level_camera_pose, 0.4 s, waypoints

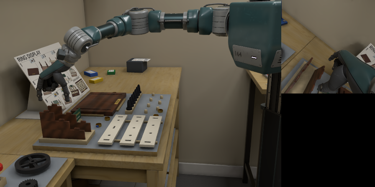R -314 325 1000, 0 100 1, -99 0 17, 58, tips 15 -3 124, 15 96 125, 6 44 74, -10 40 67, -21 39 60. Base. Camera 478, -1 30 95, 100 4 0
R421581500500600501401500517058t500500500i500500500m500500500r500500500l500500500 B500500500

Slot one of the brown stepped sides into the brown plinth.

R421587500500600500401500517046t500509500i500493500l500500499
